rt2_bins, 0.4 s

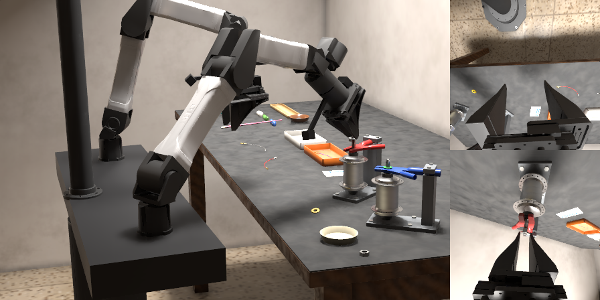R 605 -24 161, 71 20 -68, -36 93 -9, 19. L 353 170 173, 8 -1 -100, 2 100 -1, 75. Camera -180 -1650 568, 27 93 -24, 96 -28 -3

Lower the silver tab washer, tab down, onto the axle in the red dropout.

0 130 128 127 128 126 127 226 128 128 128 128 128 128 0
